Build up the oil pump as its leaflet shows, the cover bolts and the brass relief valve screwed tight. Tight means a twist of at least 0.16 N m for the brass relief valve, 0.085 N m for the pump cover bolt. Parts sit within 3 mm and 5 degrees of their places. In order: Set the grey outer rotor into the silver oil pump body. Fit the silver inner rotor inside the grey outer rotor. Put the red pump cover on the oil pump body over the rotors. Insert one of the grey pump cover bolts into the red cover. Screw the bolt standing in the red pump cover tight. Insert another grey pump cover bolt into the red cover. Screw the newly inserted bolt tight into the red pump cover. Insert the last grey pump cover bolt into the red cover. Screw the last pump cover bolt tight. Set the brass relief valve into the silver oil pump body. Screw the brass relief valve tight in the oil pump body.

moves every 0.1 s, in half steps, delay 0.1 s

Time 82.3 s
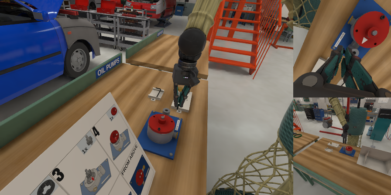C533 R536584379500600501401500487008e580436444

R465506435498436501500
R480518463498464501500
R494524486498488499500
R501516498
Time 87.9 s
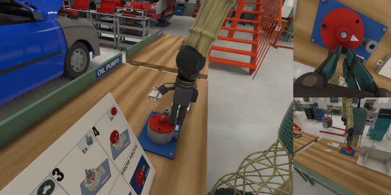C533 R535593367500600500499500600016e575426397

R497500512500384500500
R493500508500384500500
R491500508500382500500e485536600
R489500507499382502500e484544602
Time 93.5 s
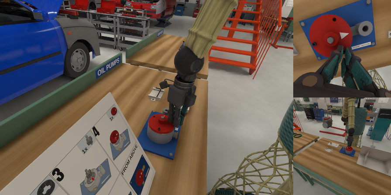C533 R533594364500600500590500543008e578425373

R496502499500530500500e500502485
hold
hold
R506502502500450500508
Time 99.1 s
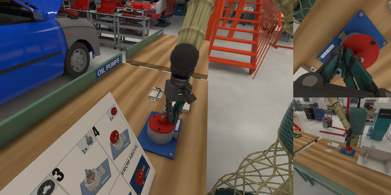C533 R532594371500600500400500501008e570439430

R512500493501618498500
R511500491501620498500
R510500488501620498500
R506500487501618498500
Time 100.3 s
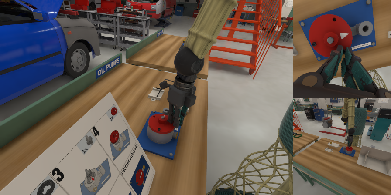C533 R533594365500600500590500543008e578426374

hold
R501502498499504502500
hold
hold
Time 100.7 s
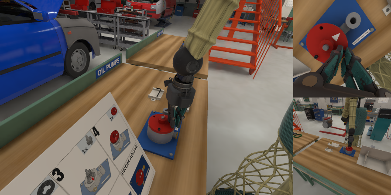C533 R533594364500600500598500520008e578426371

R506502502501448498507e491500537
R511502505500400500500
R510502507498380499500
R509500511500380500500
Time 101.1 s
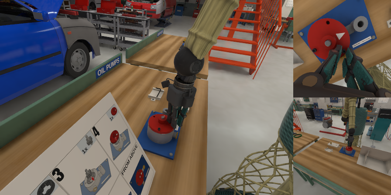C533 R534594365500600500578500562015e577426382

R507498511500380500500
R503500509500382500500e487510586
R500500513500382500500
R498500514500382500500
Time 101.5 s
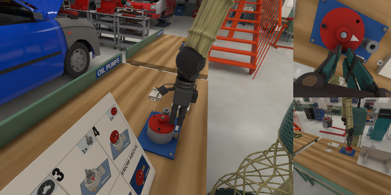C533 R535594367500600500499500600015e574427399

R496500513500382500500
R493500508500384500500e484534604
R491500508500384500500e483542606
R489500509500382500500e486546602
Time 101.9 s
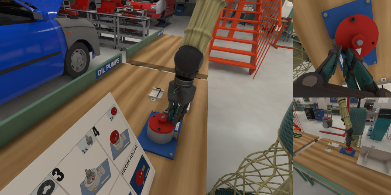C533 R534594370500600500422500562015e571435421

R488500505500384500500e487550592
R489500501500392500491e489550580
R492500498500430500500e492532548
Re498510514
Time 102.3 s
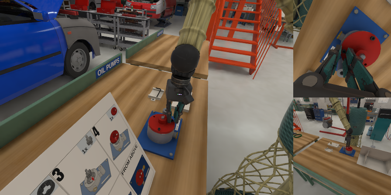C533 R532594371500600500401500486011e568444437

R505500497500536500500
R511500497500588500500e509460442
R514500496500612500500e511450420
R512500493500618500500e513450406
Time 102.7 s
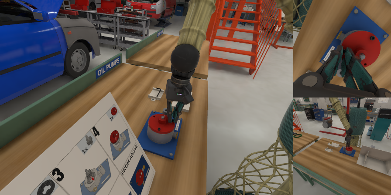C533 R533594371500600500403500522009e570437427

R511500491501618498500e514456398
R508500488501618498500e514462398
R506500487501618498500e513470400
R502500486501620498500e512476403
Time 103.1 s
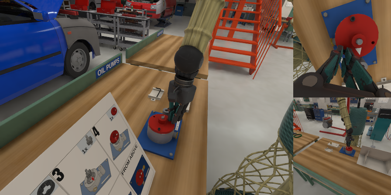C533 R535594369500600500456500590008e573429405

R500500485502620501500e513482408
R498500487502618501500e513488414
R493500488500618500500
R491500489500618500500
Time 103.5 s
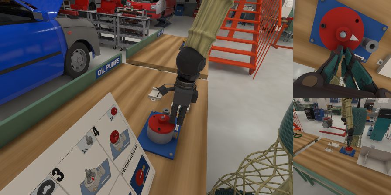C533 R535594366500600500544500590008e576426387

R490500491500618500500
R490502493500614500500
R493502496500578500500
R496502499499532502497
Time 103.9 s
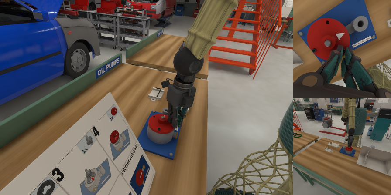C533 R533594364501600500596499527008e578426373

R500502500499504502497
R500502500500498500497
R500502500500498500497
hold
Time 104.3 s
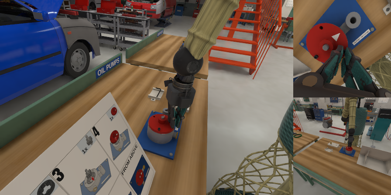C533 R533594364500600500598500520008e578426372

hold
R506500502500448500508
R511500505500398500500e488498561
R512502510500380500500e486502577
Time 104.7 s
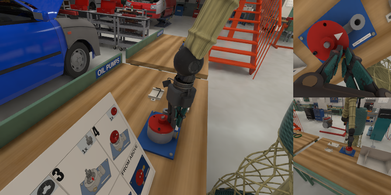C533 R534594364500600500585500553016e577425378

R509502511500380500500
R506500508500382500500
R503500509500382500500
R502500513500382500500
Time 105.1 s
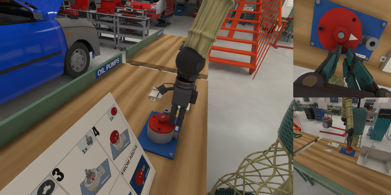C533 R535594367500600500511500599016e575427395

R500500515500382500500e486520598
R496500513500382500500
R493500510500384500500
R489500507500384500500
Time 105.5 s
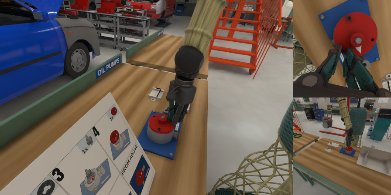C533 R534594370500600500429500571016e571432416

R490500505500382500500e487548600
R488500505500384500500e487552594
R489500503500392500490e489550580
R492500500499430502500e494532548
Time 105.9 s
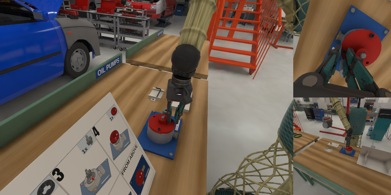C533 R532594371500600500400500492016e569443436

R499500498500478500500e498510514
R506498495500536500500
R509500497500586500500
R512500495500610500500e511452422
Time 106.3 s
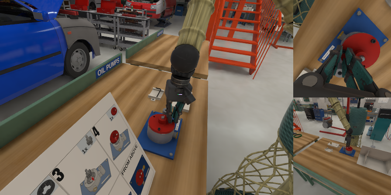C533 R532594370500600500401500512009e569440432

R514500494500618500500e512452412
R511500491501620498500e513454401
R509500490501620498500e514460396
R508500488501618498500e516468398
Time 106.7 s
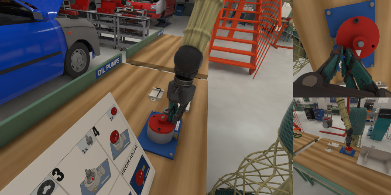C533 R535595369500600500447500585009e572431411

R504500487501618498500e514474402
R502500486501618498500e513480408
R500500485502618501500e510486415
R496500486500618500500e511490422
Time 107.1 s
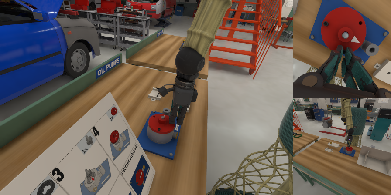C533 R535595366500600500533500594009e575426391

R493500488500618500500e511496428
R492500491500618500500e510498432
R490500493500614500500e511500436
R493500496500578500500e507502456
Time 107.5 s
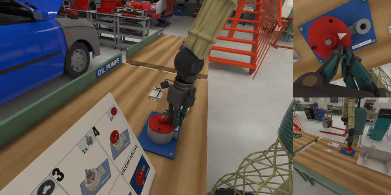C533 R533595364500600500594500534009e577426376

R499500498500530500500e503502484
R501500498
hold
R502500499498496499507
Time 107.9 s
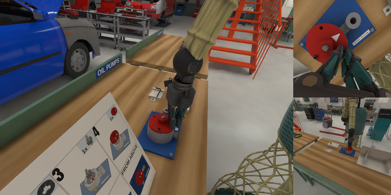C533 R533595364500600500598500521009e578426374

R506500502498460499500
R510500503500412500500
R509500505500386500500
R508500509500380500500
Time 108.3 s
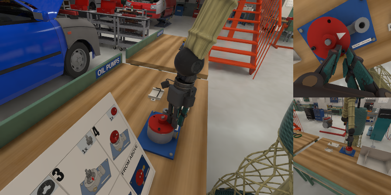C533 R534594365500600500574500568016e577426382

R507500511500380500500
R504500514500382500500
R500500513500384500500e485516594
R499500512500382500500e484522602
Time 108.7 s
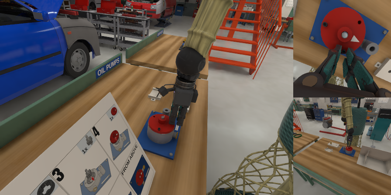C533 R535594367500600500493500600016e574428400

R496500513500382500500
R495500511500384500500
R491500508500384500500
R489500507500382500500e486550602
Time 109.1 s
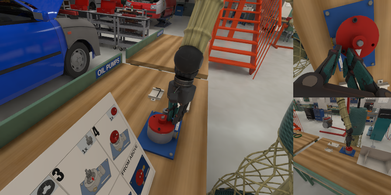C533 R534594370500600500418500557016e571435421

R488500505500384500500e488552597
R489500503500388500490e488552582
R492500500500420500500e490536553
R496500499500466500488e496516522
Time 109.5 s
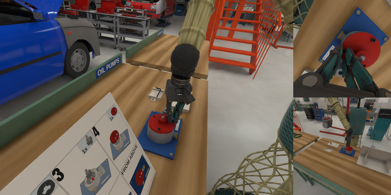C533 R531594371500600500401500483009e568445439

R505500497500524500500
R509500497500574500500e508466452
R512500495500600500500e510454430
R512500493500608500500e512452418
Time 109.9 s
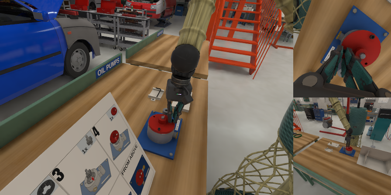C533 R533594371500600500403500525008e570439431

R511500491501610498500e510456411
R509500490501608498500e510462409
R507500490501608498500e511466407
R504500487500608500500e513472408
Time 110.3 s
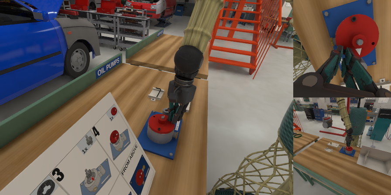C533 R535594369500600500452500587008e572431411

R502502486500608500500
R500502487500606500500
R498502487500606500500
R495502488501606498500
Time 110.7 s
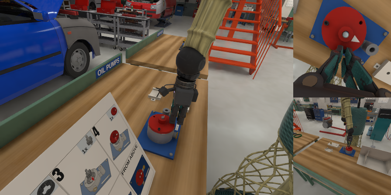C533 R535594366500600500530500595008e575426393

R493502489501606498500e507496433
R492502491500606500500e509498436
R492502493502590501500e507500448
R493502496502564501500e505500462
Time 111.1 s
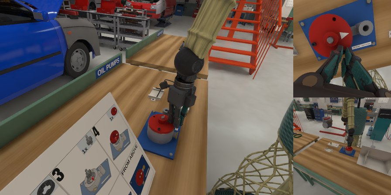C533 R534594364501600500587499549008e577426380

R494502498500550500500e503500470
R496502499499546502500
R496502499499544502500
R496502499500544500500
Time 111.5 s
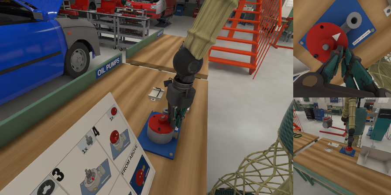C533 R532594364500600500599500514008e578426374

R498502499500532500500
R500502500
R500502500500502500500
hold
